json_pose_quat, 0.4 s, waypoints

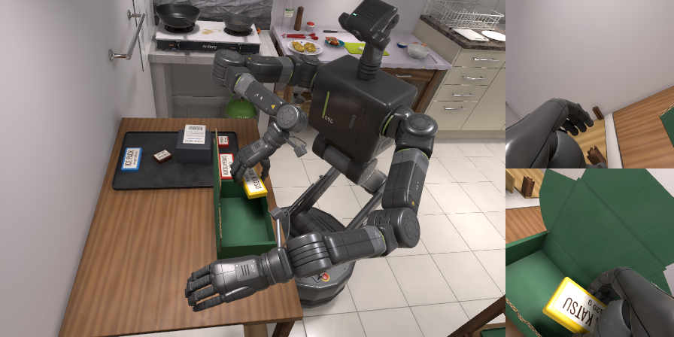R 463 -8 136, 0 -1 -100, 95 -32 0, 54, tips 15 11 124, 21 79 125, 4 79 125, -13 79 122, -28 76 109. L 760 213 174, 35 -32 -88, -84 32 -44, 55, tips 15 -12 124, 21 -82 125, 4 -82 125, -12 -83 122, -27 -84 109. Base. Camera 934 473 801, -52 -53 -68, -77 63 10
{"right": {"position": [0.463, -0.008, 0.136], "rotation": [0.003, 0.813, 0.582, -0.003], "gripper": 0.054, "thumb": [0.015, 0.011, 0.124], "index": [0.021, 0.079, 0.125], "middle": [0.004, 0.079, 0.125], "ring": [-0.013, 0.079, 0.122], "little": [-0.028, 0.076, 0.109]}, "left": {"position": [0.760, 0.213, 0.174], "rotation": [0.059, -0.535, 0.809, -0.236], "gripper": 0.055, "thumb": [0.015, -0.012, 0.124], "index": [0.021, -0.082, 0.125], "middle": [0.004, -0.082, 0.125], "ring": [-0.012, -0.083, 0.122], "little": [-0.027, -0.084, 0.109]}, "base": [0.000, 0.000, 0.000]}

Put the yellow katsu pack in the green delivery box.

{"right": {"position": [0.515, 0.037, 0.069], "rotation": [0.000, 0.865, 0.502, 0.001], "gripper": 0.039, "thumb": [0.016, 0.024, 0.123], "index": [0.021, 0.071, 0.124], "middle": [0.004, 0.076, 0.124], "ring": [-0.012, 0.078, 0.122], "little": [-0.028, 0.075, 0.109]}, "left": {"position": [0.760, 0.213, 0.175], "rotation": [0.058, -0.539, 0.808, -0.231], "thumb": [0.015, -0.011, 0.125], "middle": [0.004, -0.081, 0.125], "little": [-0.028, -0.084, 0.109]}, "base": [0.000, -0.001, 0.001]}
